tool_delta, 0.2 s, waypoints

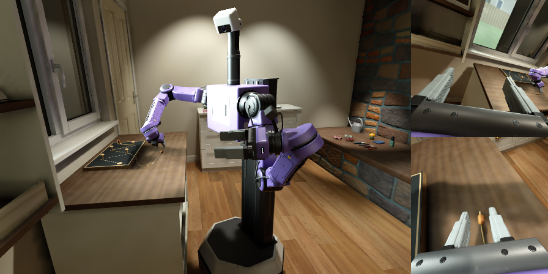R -301 408 1333, 9 64 76, 99 0 -12, 37. L 38 182 578, -97 7 21, 20 -15 97, 94. Base. Camera 473, -1 27 96, 100 4 0

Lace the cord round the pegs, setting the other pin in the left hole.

R483499526500500500500 L500500500 B500500500
